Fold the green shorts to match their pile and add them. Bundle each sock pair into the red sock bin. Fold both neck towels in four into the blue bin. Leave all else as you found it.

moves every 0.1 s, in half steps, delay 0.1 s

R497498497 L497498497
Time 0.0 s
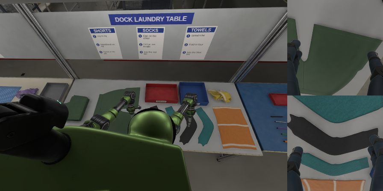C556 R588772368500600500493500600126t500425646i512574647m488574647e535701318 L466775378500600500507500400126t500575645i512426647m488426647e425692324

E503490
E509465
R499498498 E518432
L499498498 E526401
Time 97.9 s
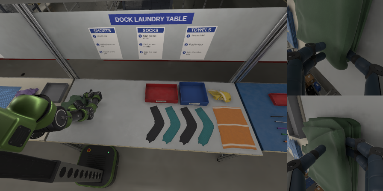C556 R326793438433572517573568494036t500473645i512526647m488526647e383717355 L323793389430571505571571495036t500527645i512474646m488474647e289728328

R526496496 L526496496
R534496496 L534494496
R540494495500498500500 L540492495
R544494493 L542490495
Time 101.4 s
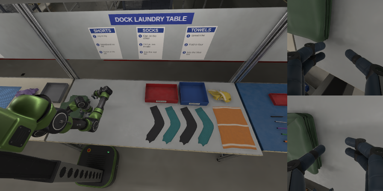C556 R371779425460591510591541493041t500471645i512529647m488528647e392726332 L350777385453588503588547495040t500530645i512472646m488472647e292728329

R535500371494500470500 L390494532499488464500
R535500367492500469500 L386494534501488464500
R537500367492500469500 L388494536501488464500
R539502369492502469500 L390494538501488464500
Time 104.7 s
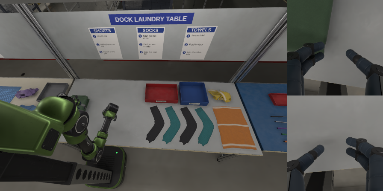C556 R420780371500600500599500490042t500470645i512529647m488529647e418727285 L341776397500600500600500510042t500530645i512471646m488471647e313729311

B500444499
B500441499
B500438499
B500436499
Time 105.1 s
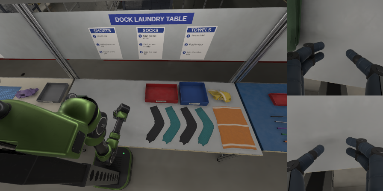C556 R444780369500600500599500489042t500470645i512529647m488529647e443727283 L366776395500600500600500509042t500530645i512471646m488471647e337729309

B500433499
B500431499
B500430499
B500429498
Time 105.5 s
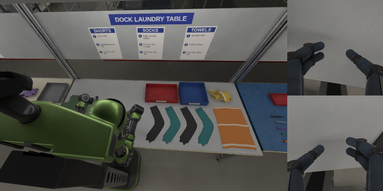C556 R473780366500600500599500489042t500470645i512529647m488529647e471727281 L394776393500600500600500509042t500530645i512471646m488471647e366729306

B500427498
B500426499
B499425499
B499425499
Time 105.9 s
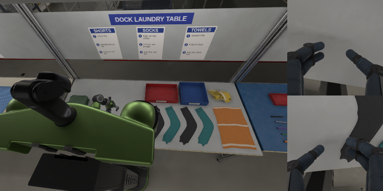C556 R504780364500600500599500489042t500470645i512529647m488529647e502727278 L425776391500600500600500509042t500530645i512471646m488471647e397729304

B500425499
B500426499
B500426498
B500426498
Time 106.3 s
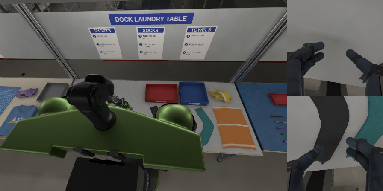C556 R535780360500600500599500488042t500470645i512529647m488529647e533727275 L457776387500600500600500508042t500530645i512471646m488471647e428729301

B500427499
B500429499
B500431499
B500432499
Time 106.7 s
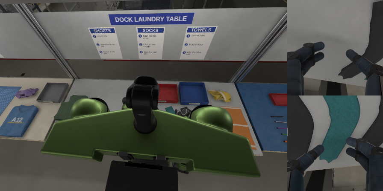C556 R566780357500600500599500488042t500470645i512529647m488529647e563727272 L488776385500600500600500508042t500530645i512471646m488471647e458729298

B500434499
B500436499
B500439499
B500442499
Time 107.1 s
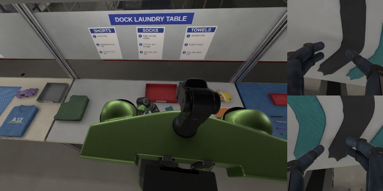C556 R594780354500600500599500487042t500470645i512529647m488529647e590727269 L516776382500600500600500508042t500530645i512471646m488471647e485729296

B500445499
B500448499
B500452499
B500456499
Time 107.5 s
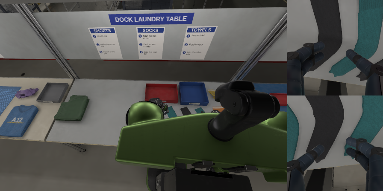C556 R614780352500600500599500487042t500470645i512529647m488529647e607727267 L536776380500600500600500507042t500530645i512471646m488471647e502729294

B500459499
B500462499
B500467499
B500471500
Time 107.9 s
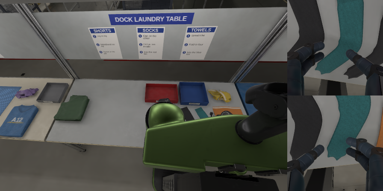C556 R634780350500600500599500487042t500470645i512529647m488529647e628727265 L556776378500600500600500507042t500530645i512471646m488471647e523729292

B500476500
B500480500
B500484499
B500488500
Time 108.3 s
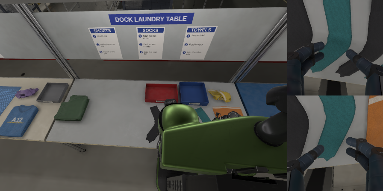C556 R643780349500600500599500487042t500470645i512529647m488529647e637727264 L566776377500600500600500507042t500530645i512471646m488471647e532729291

B500493500
hold
hold
hold
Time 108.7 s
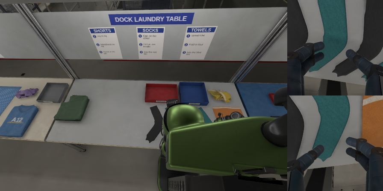C556 R646780349500600500599500487042t500470645i512529647m488529647e639727263 L568776377500600500600500507042t500530645i512471646m488471647e534729291

hold
hold
hold
R467500489500502500500 L520500516500496500500
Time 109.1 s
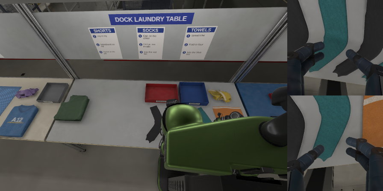C556 R645780349500600500599500487042t500470645i512529647m488529647e639727263 L568776377500600500600500507042t500530645i512471646m488471647e534729291

R430502483500504500500 L536502535500494500500
R403506476500504500500 L551506551500490500500
R397508476500504500500 L554510553500490500500
R399512476500504502500 L555512551500490500500
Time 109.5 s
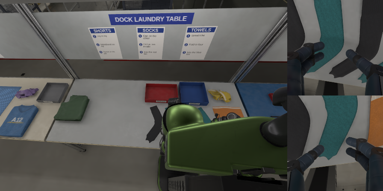C556 R635781346501600500599499485042t500470645i512529647m488529647e642726258 L573777383500600500599500511042t500530645i512471646m488471647e536729299

R403512478500506502500 L553514549500490500500
R407514477 L551518545500490500500
R411516479502504502500 L549520543502492500500
R413518479 L546522539502492500500
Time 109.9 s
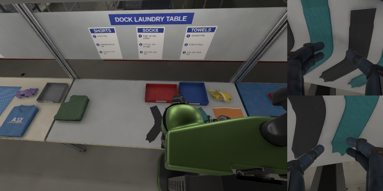C556 R620783343501600500598499483042t500470645i512529647m488529647e649725255 L582780391499600499599501516042t500530645i512471646m488471647e539729307

R418520480500504502500 L546522537502492498500
R422522482 L544526534500492498500
R426524484 L543530532500492498500
R428528483500502502500 L543534532502492500500
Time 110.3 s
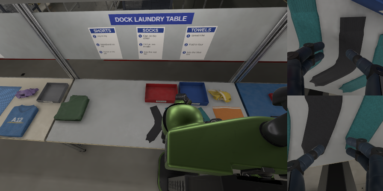C556 R606786341501600500598499481042t500470645i512529647m488529647e655725258 L590784397500600499598500520042t500530645i512471646m488471647e542727314

R428532483 L543538530502490500500
R432536483502502502500 L541544526502492500500
R440538484 L536548522502492500500
R453542489 L530550517
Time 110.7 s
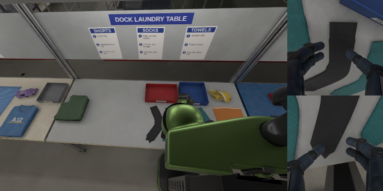C556 R595792338501600500598499480042t500470645i512529647m488529647e658726263 L597791402500600500597500525042t500530645i512471646m488471647e546725320

R465542494500502502500 L521550510
R478546496 L513548505500498498500
R486548497 L506550501
R492550497 L504550500
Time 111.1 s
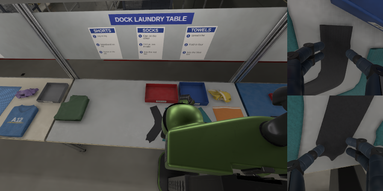C556 R590799337500600500598500479042t500470645i512529647m488529647e657727266 L600799404500600500596500527042t500530645i512471646m488471647e548724323

R494548499 L502548498
R498536498 L502534498
hold
L500506498
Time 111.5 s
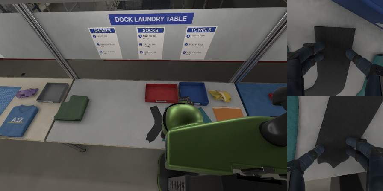C556 R589806337500600500598500479042t500470645i512529647m488529647e657727267 L601806404500600499596500527042t500530645i512471646m488471647e549723325

hold
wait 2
R500500498
R500504498 L500502498
R500506498 L500504498
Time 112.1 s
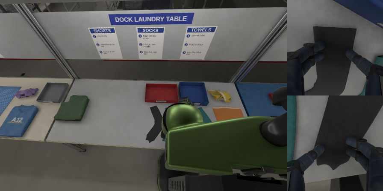C556 R589807337500600500598500479042t500470645i512529647m488529647e656727268 L601807404500600500596500527042t500530645i512471646m488471647e549723325

R500506498 L500506498
R500506498 L500506498
R498506498 L500508500
R498506498 L500506500
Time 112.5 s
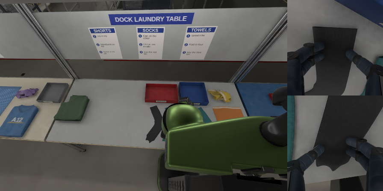C556 R589808337500600500598500479042t500470645i512529647m488529647e656727268 L601808404500600500596500527042t500530645i512471646m488471647e549723326

R498506498 L500506500
R500506498 L500506498
hold
Li500499501
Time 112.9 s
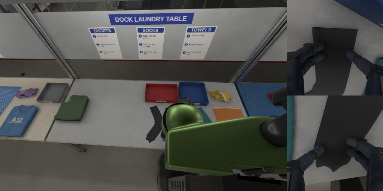C556 R589808337500600500598500479042t500470645i512529646m488529646e656727268 L601809404500600500596500527042t500530645i512471646m488471646e549723326

hold
L498504498
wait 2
R500504498t500505500i500495500m500495500 Lt500496500i500505500m500505500
hold
Lt500496500
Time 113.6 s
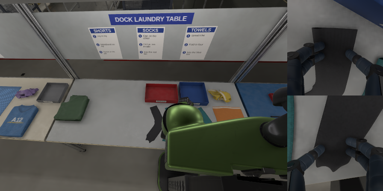C556 R589808337500600500598500479036t500473645i512527646m488526646e656728268 L601809404500600500596500527037t500527645i512474646m488473646e550723327

Rt500504500i500496500m500496500 Lt500496500i500504500m500504500
Rt500504500i500496500m500496500 Lt500496500i500504500m500504500
Rt500504500i500496500m500496500 Lt500496500i500504500m500504500
Rt500504500i500496500m500496500 Lt500499500i500504500m500504500
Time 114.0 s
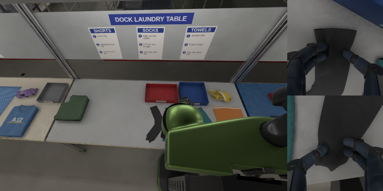C556 R589808337500600500598500479029t500477645i512523646m488523646e656728268 L601809404500600500596500527029t500524645i512477646m488477646e549723327

Rt500504500i500496500m500496500 Lt500502501i500504501m500504501
Rt500504501i500496501m500496501 Lm500504501
Rt500504501m500496501 Lt500502500i500504500m500504500
Rt500504500i500496500m500496500 Li500505500m500505500
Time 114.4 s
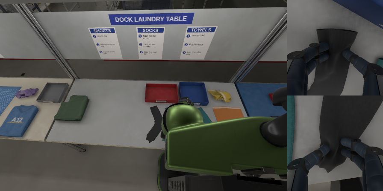C556 R588808337500600500598500479019t500482646i512519647m488518647e656728268 L601808404500600500596500527025t500524646i512482646m488482646e549723326

R502506498t500506500i500495500m500495500 L500506496i500505500m500505500
Rt500506500i500495500m500495500
Rt500505500i500496500m500496500 L500504496i500504500m500504500
Rt500505500i500495500m500495500 Li500504501m500504501
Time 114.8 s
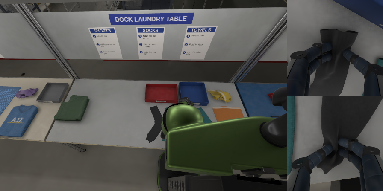C556 R589808338500600500598501479007t500488645i512514646m488512646e656728268 L601809404500600500596500527020t500524645i512487646m488487646e549723326

R502504496t500505500i500495500m500495500 Lm500504501
Rt500505500 Li500504501m500504501
Rt500505500i500495500m500496500 Li500504500m500505500
Rt500505500i500495500m500495500 Li500505500m500505500
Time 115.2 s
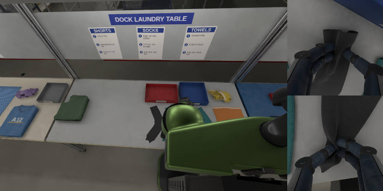C556 R589808337500600500598501479000t500493646i512510647m488508647e656728268 L601808404500600500596500527015t500524645i512492646m488492647e549723326

Rt500501500i500494500 Li500505500m500505500
Rt500500499i500493499m500494499 Lm500504500
Ri500498499m500493499 L500506496i500504500m500504500
R500506498t500508497i500495498m500495498 Lt500491498i500505498m500505498
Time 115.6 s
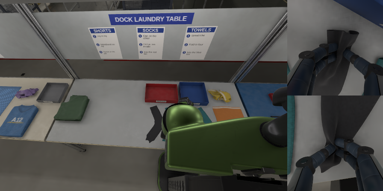C556 R589808337500600500598500479000t500491646i512507647m488505647e656727268 L601809404500600500596500527009t500524645i512498646m488498646e549723326

Rt500518492i500488494m500489494 Lt500482494i500511494m500511494
R500504498t500526486i500481490m500482490 L498504496t500475490i500516491m500516491
Rt500527484i500480489m500480489 L498502498m500515492
L498502498
L500504498
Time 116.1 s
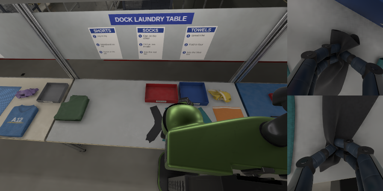C556 R589808338500600500598500479000t500493646i512507646m488506647e656728268 L601809404500600500596500527000t500516643i512503644m488503644e549723326

R500506496 Lt500481491
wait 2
L498504498
L498506496
R502504498
L498504496
L498504498500500502500
hold
R500506496
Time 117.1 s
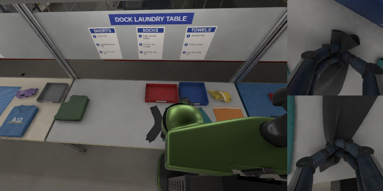C556 R589808338500600500598501479000t500493646i512507646m488506647e656728268 L601809404500600500596500527000t500516643i512503644m488503644e550723327

L498506496
hold
hold
L498504496
hold
R502504498
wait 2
R500506496
hold
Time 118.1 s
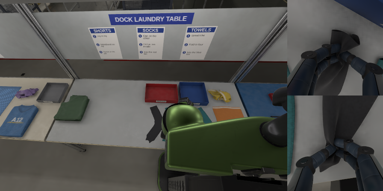C556 R589808338500600500598501479000t500493646i512507646m488506647e656728268 L601809404500600500596500527000t500516643i512503644m488503644e549723326

hold
R500480496 L496478496
R498456496 L494452497
R494432497500500498500 L492428499
R490422497 L490418499
R484418498 L484414498
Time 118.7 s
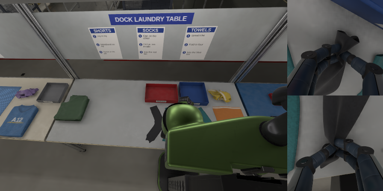C556 R588801337500600500598500479000t500493646i512506646m488506647e657727267 L600802404500600500596500527000t500516643i512503644m488503644e548724323

R476414500 L476410500
R464410502 L464408502
R454408503 L454408503
R444416502 L446416502
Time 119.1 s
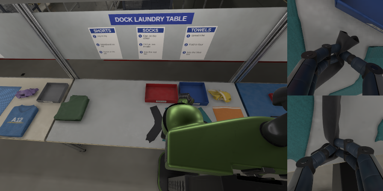C556 R584787338500600500598500479000t500493646i512506646m488506647e657728269 L596787405500600500596500527000t500516643i512503644m488503644e545726320

R436428503 L438428502
R430448501 L430448501
R426468502 L424466504
R420482502 L412482503
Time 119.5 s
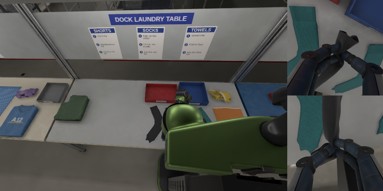C556 R574776338501600500598499479000t500493646i512506646m488506647e652729276 L586776405500600500596500527000t500516643i512503644m488503644e542726318

R414490503 L404490506
R412492505 L396494505
R432496503 L400496504
R460498500 L428496501
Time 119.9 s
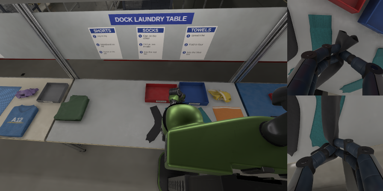C556 R560775339501600500598499479000t500493646i512506646m488506647e644729284 L570775406500600500596500527000t500516643i512503644m488503644e538727317

L462498500
hold
hold
hold
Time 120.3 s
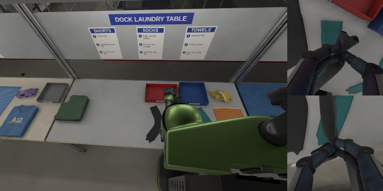C556 R556775340501600500598499479000t500493646i512506646m488506647e642729285 L563774407500600500596500527000t500516643i512503644m488503644e537727316

hold
hold
hold
hold
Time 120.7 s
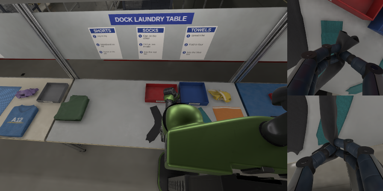C556 R557775340501600500598499479000t500493646i512506646m488506647e642729285 L563774407500600500596500527000t500516643i512503644m488503644e537727317

hold
hold
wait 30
R502500498 L502498498
R504500498 L504498498 B500501500
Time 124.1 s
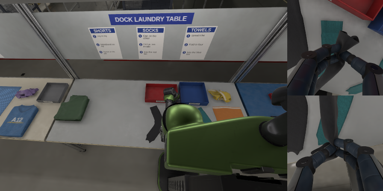C556 R557775340501600500598499479000t500493646i512506646m488506647e642729285 L563774407500600500596500527000t500516643i512503644m488503644e537727317

R508500497 L506498497 B500503500
R510498497 L510498497 B500504500
R512498497 L512498497 B500505501
R514498497 L516498496 B500506501
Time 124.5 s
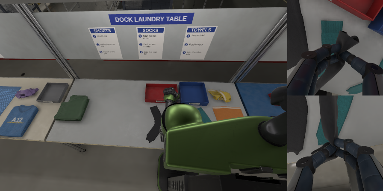C556 R557775340500600500598500479000t500493646i512506646m488506647e642729284 L563774407500600500596500527000t500516643i512503644m488503644e536727317

R520500496 L520498496 B500508501
R522500496 L524498496 B501509501
R526500495 L528498495 B501510501
R528500497 L530500497 B500510501
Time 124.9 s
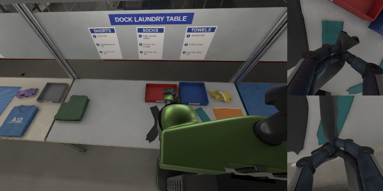C556 R556775340500600500598500479000t500493646i512506646m488506647e641729283 L563774407500600500596500528000t500516643i512503644m488503644e533727317

R532500495 L532500497 B500511501
R533500493 L534498495500502500500 B500513502
R535498493 L537498492 B501514502
R536498495 L538498494 B501515502
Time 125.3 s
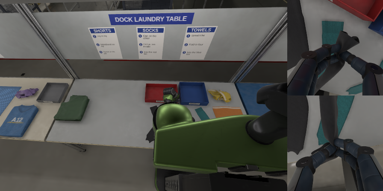C556 R556775340500600500598500480000t500493646i512506646m488506647e639729282 L562774407499600500596501528000t500516643i512503644m488503644e530727318

R540500494 L542498494 B501515501
R542500494500502500500 L544498494 B500516501
R544500494 L545498492 B500516502
R543498492 L547498492 B500517502
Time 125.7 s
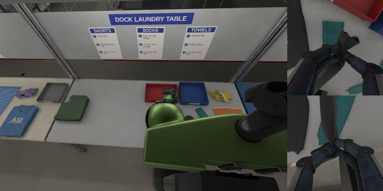C556 R556775340500600500598500480000t500493646i512506646m488506647e637729279 L562774407500600500596501528000t500516643i512503644m488503644e525727319

R545498492 L547498492 B501517502
R546500494 L548500494500502498500 B501517502
R546500494 L548500494 B501517502
R546500494 L550500494 B500518502
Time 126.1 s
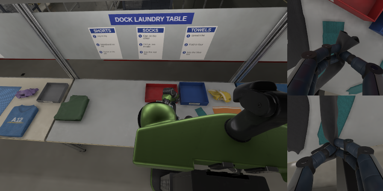C556 R556775340500600500598500480000t500493646i512506646m488506647e633728275 L562774407500600500596500528000t500516643i512503644m488503644e518726321

R547500492500502498500 L547498492 B500518502
R545498490 L548498492 B501518502
R545500490 L548498492 B501517502
R544498495 L548498494500502500500 B501517502
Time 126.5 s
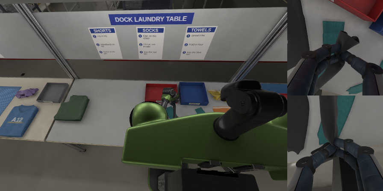C556 R555774340501600500598499480000t500493646i512506646m488506647e628727271 L562774407500600500596500528000t500516643i512503644m488503644e513726322

R546500494 L546498494 B500516502
R544498495 L546498493 B500516501
R542500493 L544498493 B500515501
R540500493500502500500 L542498493 B501515502
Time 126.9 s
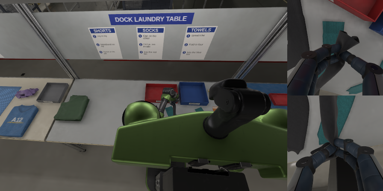C556 R556774340501600500598499480000t500493646i512506646m488506647e624725268 L562774407500600499596500528000t500516643i512503644m488503644e509725324

R536500493 L538498495 B501514502
R534500496 L536500495 B501513501
R532500496 L534500496 B500512501
R532500494 L534498494502502500500 B500512502
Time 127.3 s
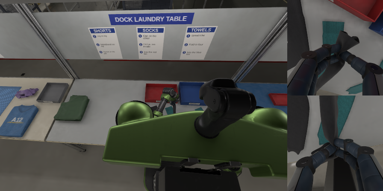C556 R556775340500600499598499479000t500493646i512506646m488506647e617724263 L562775407500600499596500528000t500516643i512503644m488503644e505724326

R530498494 L532496494 B500511501
R526498494 L526498494 B501509501
R522498495 L522498497 B500508501
R518500497 L520500497 B500507501
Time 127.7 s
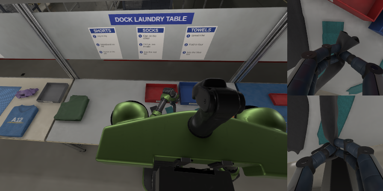C556 R556774340500600499598499480000t500493646i512506646m488506647e613723260 L562774407500600500596500528000t500516643i512503644m488503644e502724327

R516500497 L516500497 B500505500
R512500497 L512498495 B501504500
R510500497 L510498497 B500503501
L508498497
